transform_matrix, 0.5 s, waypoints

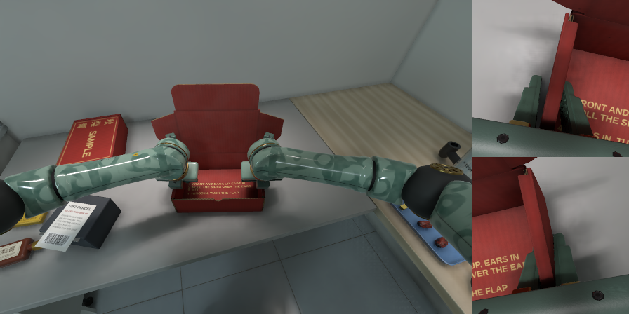R 527 -72 25, 42 -2 -91, 2 -100 3, 10. L 526 170 22, 40 11 -91, 3 -99 -11, 22. Base. Head 0 48. Camera 144 1 548, 67 0 -74, 0 -100 0
right matrix: 0.907 0.017 0.422 0.527 0.026 -1.000 -0.016 -0.072 0.421 0.026 -0.907 0.025; gripper: 0.010
left matrix: 0.916 0.032 0.399 0.526 -0.015 -0.994 0.113 0.170 0.400 -0.109 -0.910 0.022; gripper: 0.022
base: 0.000 0.000 0.000
head: -0.001 0.837

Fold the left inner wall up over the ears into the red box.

right matrix: 0.901 0.011 0.434 0.528 0.031 -0.999 -0.041 -0.072 0.433 0.050 -0.900 0.019; gripper: 0.007
left matrix: 0.911 0.060 0.407 0.527 -0.021 -0.981 0.193 0.169 0.411 -0.184 -0.893 0.010
